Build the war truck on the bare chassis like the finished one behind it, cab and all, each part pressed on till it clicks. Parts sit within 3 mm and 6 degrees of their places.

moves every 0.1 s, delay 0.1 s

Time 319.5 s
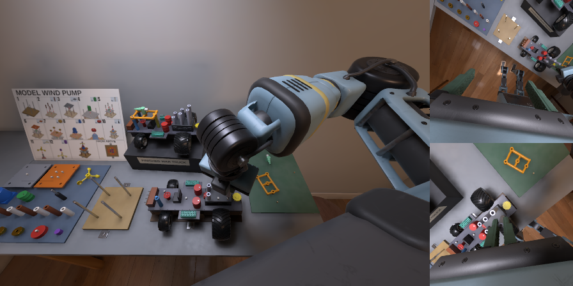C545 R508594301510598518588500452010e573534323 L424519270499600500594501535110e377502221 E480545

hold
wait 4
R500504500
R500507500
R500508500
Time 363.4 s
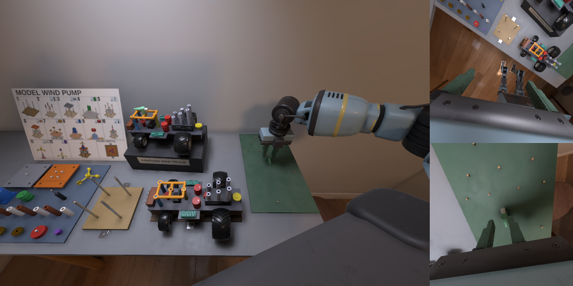C545 R554623355500600499600500503029e612549307 L424519270499600500594501535110e377502221 E480545

hold
hold
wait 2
R499504500
R499508500
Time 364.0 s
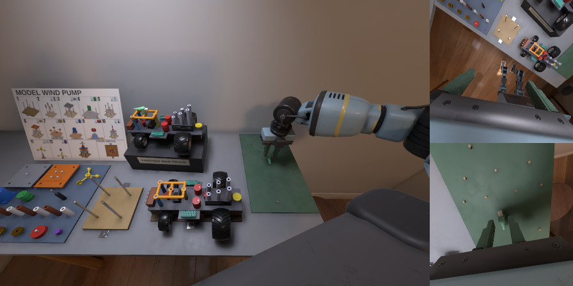C545 R555624355500600500600500503029e613549307 L424519270499600500594501535110e377502221 E480545

R500511500
R500512500
R500511499
R500509499
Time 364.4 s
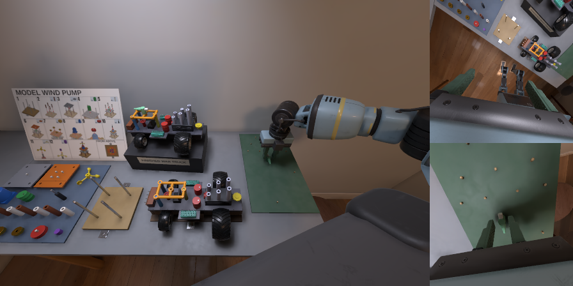C545 R555628355500600499600500503029e612550307 L424519270499600500594501535110e377502221 E480545

hold
hold
R500500501500501499470
hold
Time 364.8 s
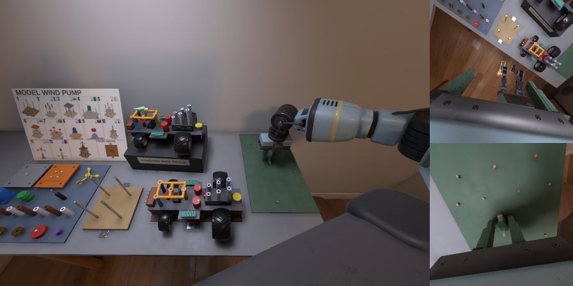C545 R555630355500600500600500503029e612551307 L424519270499600500594501535110e377502221 E480545

R500500500500500500500
hold
hold
hold
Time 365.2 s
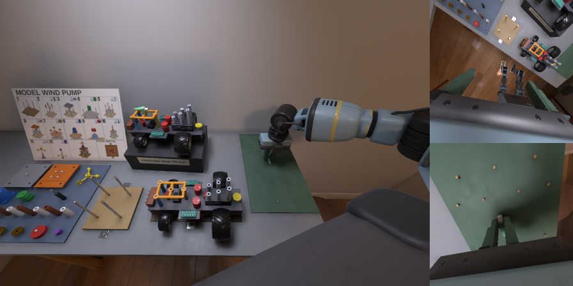C545 R555630355501600500600499502014e612551308 L424519270499600500594501535110e377502221 E480545

R500493500
R499485499500501500500
R492480495500505500500
R483480491500510500500
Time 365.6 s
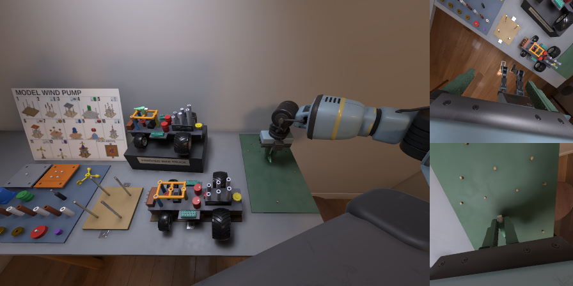C545 R554626355501600500600499501014e612550307 L424519270499600500594501535110e377502221 E480545

R473479486500515500500
R465478481500518500500e488491509
R461477478500521500500e484491511
R459476477499522500500e482491512
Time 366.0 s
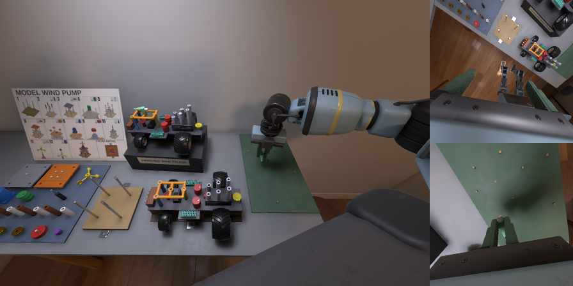C545 R542617348501600500597499477014e609547310 L424519270499600500594501535110e377502221 E480545

R458477476499522500500
R458478476500523500500
R456480476500523501500
R455484474500523501500
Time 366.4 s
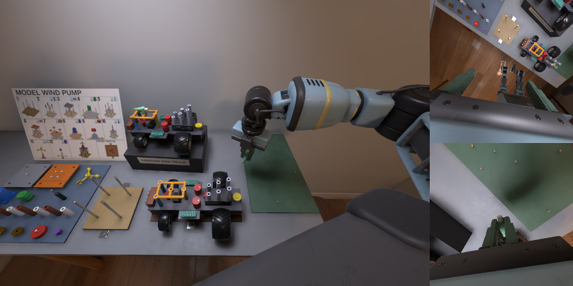C545 R524606337501600500584499445014e599544315 L424519270499600500594501535110e377502221 E480545

R455487474500523500500e462492514
R455489474500523500500e461491512
R454489474500523500500e457494511
R454489474500523500500e455495509
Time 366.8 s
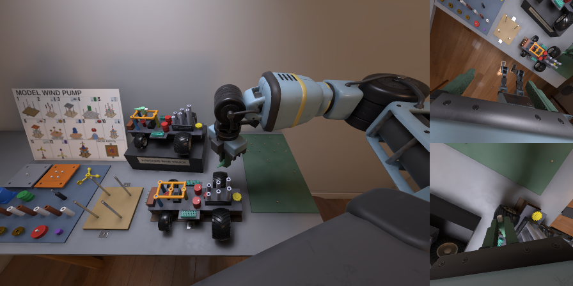C545 R506602327501600500564500423014e583541321 L424519270499600500594501535110e377502221 E480545

R454490473500522500500e455495506
R454488474500522501500e453492502
R454490474500522500500e452491499
R456491475500522500500
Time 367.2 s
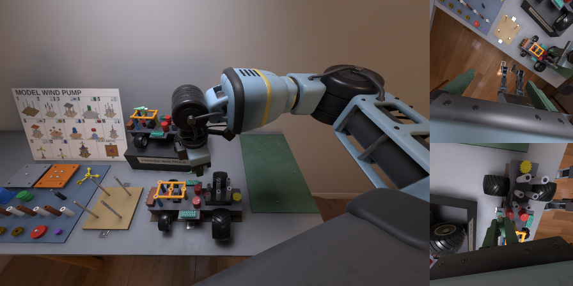C545 R484596313501600500530500405014e563538324 L424519270499600500594501535110e377502221 E480545

R462493478500519501500
R469495483500514501500
R480501489500509500500
R490506494500505500500
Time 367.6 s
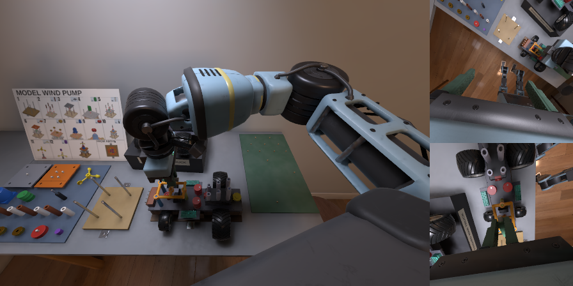C545 R468594304501600500506500400014e545536322 L424520270499600500594501535110e377502221 E480545

R497506498
hold
hold
hold
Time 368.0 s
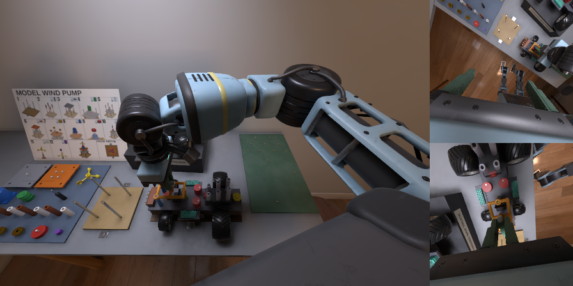C545 R467595303501600500503500400014e542537321 L424519270499600500594501535110e377502221 E480545

hold
R500500500
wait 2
R500502500500501500500
R500505500
R501507500499501500500
R501508500
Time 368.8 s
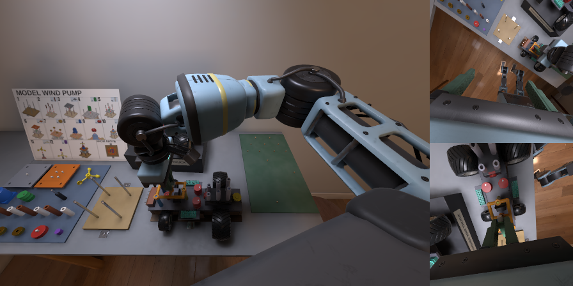C545 R467596303501600500502500400014e542537321 L424519270499600500594501535110e377502221 E480545

R501509500
R502511500
R503512501
R503516501
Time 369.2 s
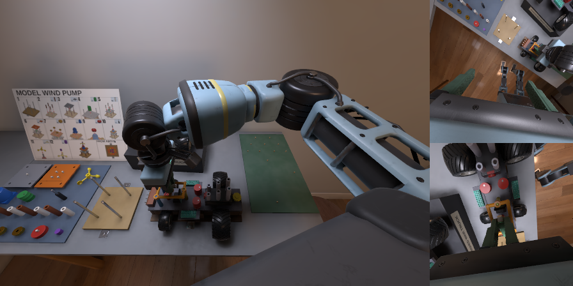C545 R467599303500600499501499400014e543539321 L424519270499600500594501535110e377502221 E480545

R503516501500500499500
R504516501
hold
hold
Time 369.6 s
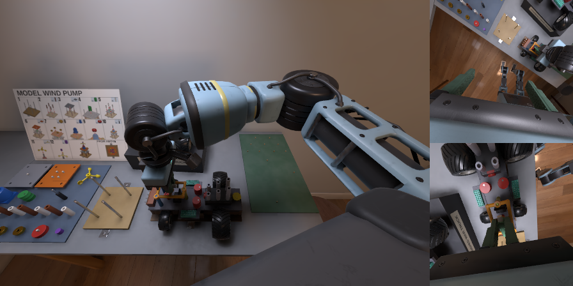C545 R467600304499600500501500400014e543540322 L424520270499600500594501535110e377502222 E480545

R502508501
R500502500499500498510
R500501500500500499509
hold
